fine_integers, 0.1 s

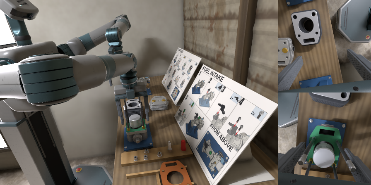R 545 -73 88, 0 0 -100, 97 24 0, 101. L 433 168 179, 0 0 -100, -99 -17 0, 116. Base. Camera 730 -701 493, -21 89 -39, 98 18 -13
54545,-7339,8787,-19306,-24771,-26,10114,43255,16763,17938,23982,-20239,23,11600,0,0,0

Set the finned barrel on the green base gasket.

54536,-7364,15497,-19302,-24776,0,9814,44170,15634,17148,23993,-20249,32,11600,-3,0,1
